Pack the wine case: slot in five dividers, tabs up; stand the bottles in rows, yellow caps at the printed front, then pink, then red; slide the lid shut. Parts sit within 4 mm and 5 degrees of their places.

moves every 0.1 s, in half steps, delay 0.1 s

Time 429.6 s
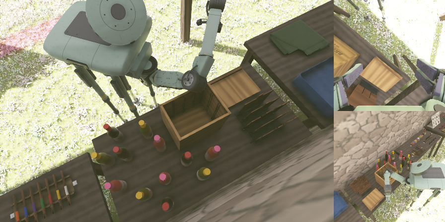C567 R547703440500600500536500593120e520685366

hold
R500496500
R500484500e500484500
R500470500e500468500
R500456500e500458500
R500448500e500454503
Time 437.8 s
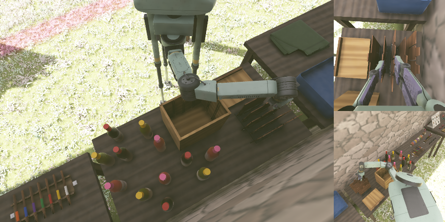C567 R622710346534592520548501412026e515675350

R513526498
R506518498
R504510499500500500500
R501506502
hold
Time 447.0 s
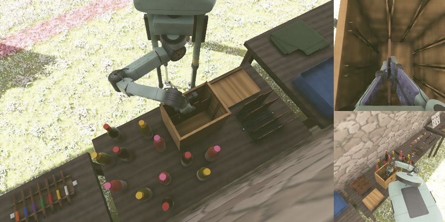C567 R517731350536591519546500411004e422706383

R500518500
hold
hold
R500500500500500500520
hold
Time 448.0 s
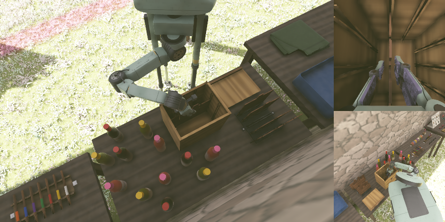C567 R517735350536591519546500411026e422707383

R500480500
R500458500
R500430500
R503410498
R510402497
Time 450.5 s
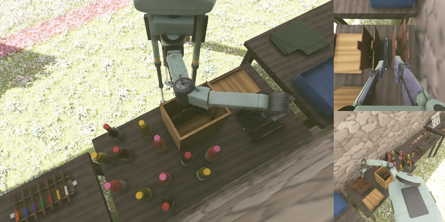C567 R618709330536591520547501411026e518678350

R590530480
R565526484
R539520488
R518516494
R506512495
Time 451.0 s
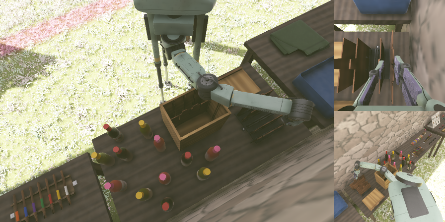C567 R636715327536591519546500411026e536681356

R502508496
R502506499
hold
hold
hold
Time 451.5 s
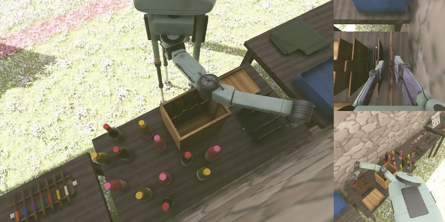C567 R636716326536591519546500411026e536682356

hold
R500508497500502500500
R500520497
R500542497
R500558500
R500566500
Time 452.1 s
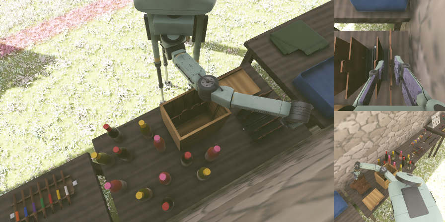C567 R636722326536591518545500411026e535686354

R500560500
R500544500
R500528500
R500514500
hold
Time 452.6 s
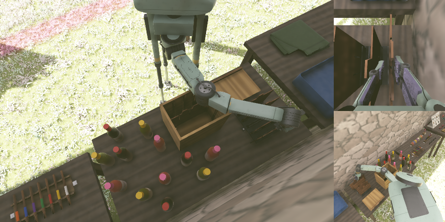C567 R636734326536591518545500411026e533691352

hold
hold
R500498500500500500474
hold
R500500500
hold
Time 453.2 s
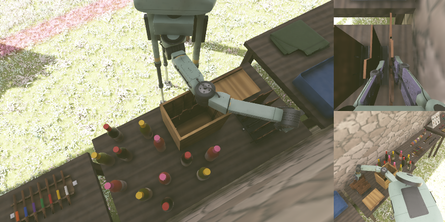C567 R636734326536591518545500411015e533691352

hold
hold
hold
hold
R500494500
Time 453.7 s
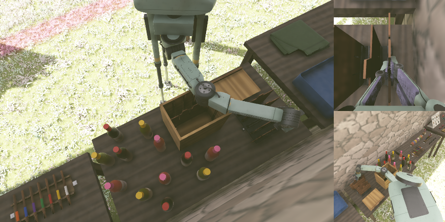C567 R636735326537591518545500411004e533691352

R500480500
R500460500
R500442500
R497422500
R494404499
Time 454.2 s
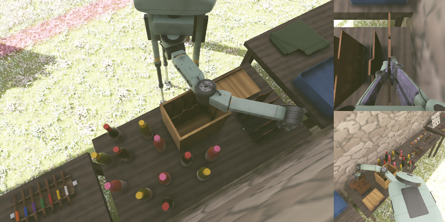C567 R636725326536591519545500411003e535685354

R488392497
R478392497
R464394492
R452398489502500499500
R439406486
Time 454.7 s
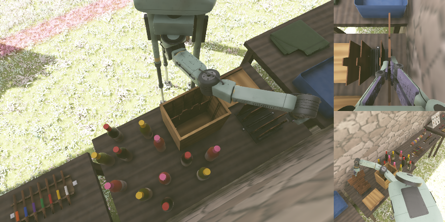C567 R630698325537591518545500411003e536672359

R428416484
R420426483500498497500
R411430482
R407440482502500499500
R404442485
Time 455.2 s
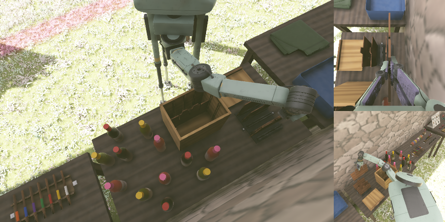C567 R610677320538590519546499411003e521663357

R400448490
R398454494502500499500
R396462501
R392470506e404486502
R391476515502498499500e396490505
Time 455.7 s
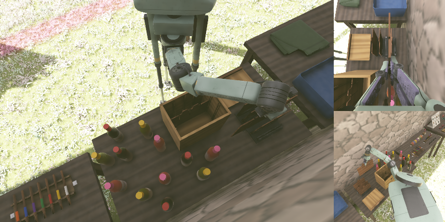C567 R583665319539590519545499411003e498658356

R390484520e394498509
R388492524
R392500529503500500500
R394504532
R392506533
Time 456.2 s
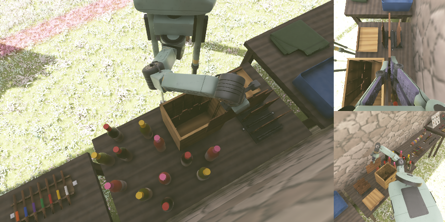C567 R554662325540590519545499411003e470660360

R392508533503498498500
R395508534
R412508529
R436508521
R461510512
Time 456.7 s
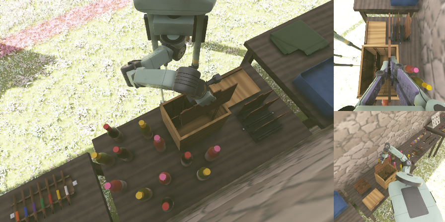C567 R528664333541589520546499411003e449666368

R479510506
R491508502
R497506502
R498504501
R500502500
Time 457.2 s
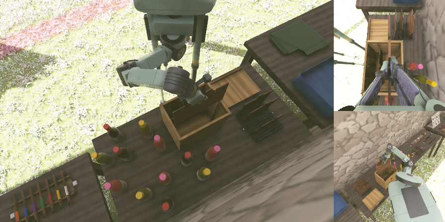C567 R524666334540589521546500411003e446668369

hold
hold
R500512500500502500500
R499524498
R494522495
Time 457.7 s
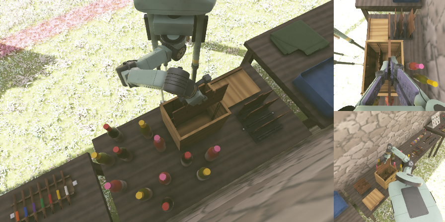C567 R524669334541589521545500411003e445669369

R490514493
R493514498
R498518501500500503500e492500506
R505524504498500507500
R511528504494500509500
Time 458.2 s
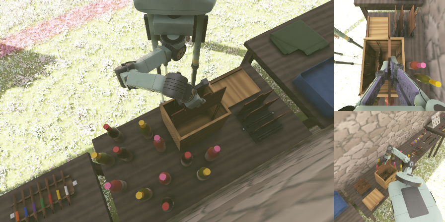C567 R523674334540589520545500411003e443671369

R511538504
R506544505498500504500
R504550502
R504554502
R501562502
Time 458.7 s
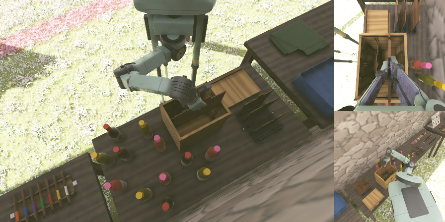C567 R525686335536591518545500411003e440676369

R500568500
R500576500
R500582500
R500588500
R501594502
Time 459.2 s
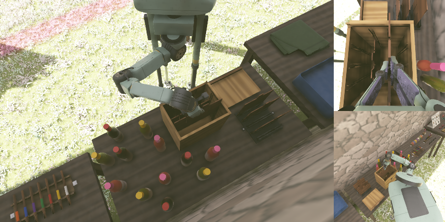C567 R525707335536591518545500411003e435688370

R501592502
R500590500
R500584500
R501576502
R501554502
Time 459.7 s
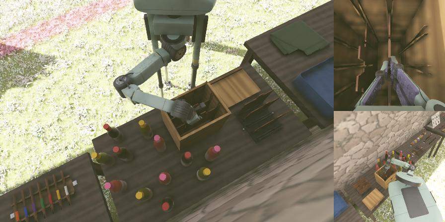C567 R525730335536591518545500411003e432702371

R501536502
R500516500
hold
hold
R501504502500500500520
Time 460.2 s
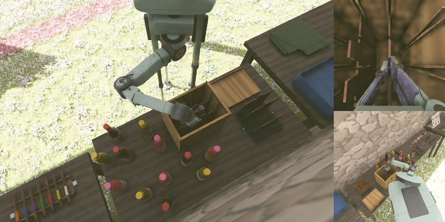C567 R525734335536591518545500411003e431704372

hold
hold
hold
hold
hold
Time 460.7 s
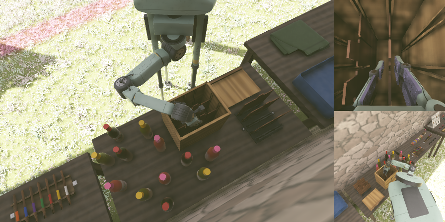C567 R525735335536591518545500411026e431704372

R499492498
R499480498
R500456500
R502430499
R503408500
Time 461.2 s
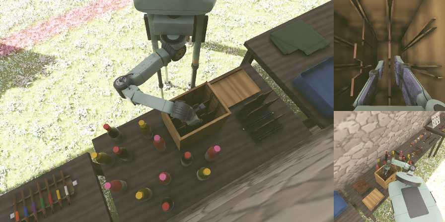C567 R525726335536591518545499411026e432700371

R507394502
R523400508e526436485
R546416515e536436481
R571442524
R594468532
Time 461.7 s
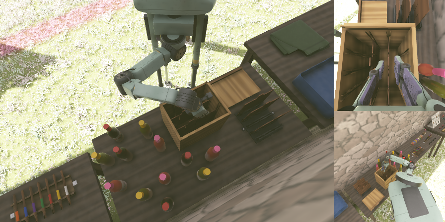C567 R534703338536591518545500411026e440684367

R605488536
R609498538
R608502537
R606504535
R606508535
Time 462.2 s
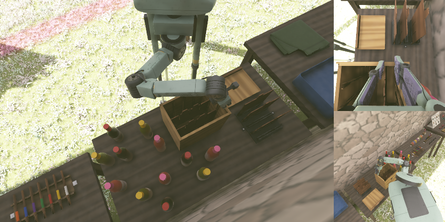C567 R562701348536592518546500411026e458676357

R609512538
R606516538
R606520535
R605524534
R606526535
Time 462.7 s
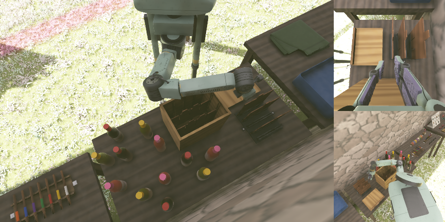C567 R591706358536592519546500411026e481672351

R604528535
R601532534
R586532528
R562528519
R534520509
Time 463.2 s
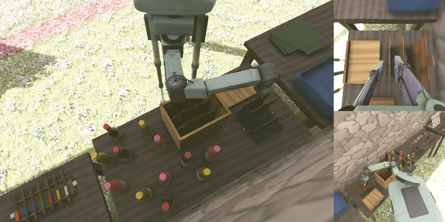C567 R614713366536591518546500411026e503672350

R515514504
R507510500
R504508499500500500500
R503506500
hold
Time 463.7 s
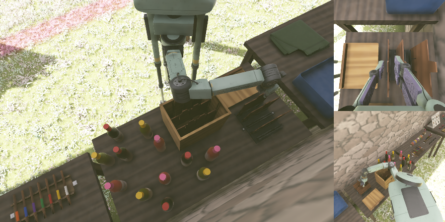C567 R616716366536591518546500411026e505673349

hold
hold
R497510500
R496524501
R497542500
R500552500
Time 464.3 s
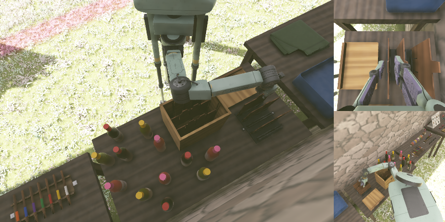C567 R616721366536591518546500411026e504675349

R500544500
R500528500
R500514500
hold
hold
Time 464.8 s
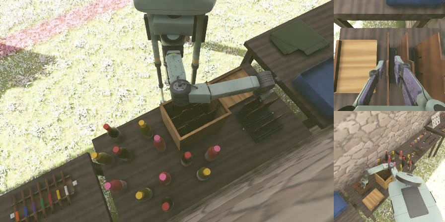C567 R616728366536591518546500411026e504678348

hold
R500500500500498500474
hold
hold
hold
hold
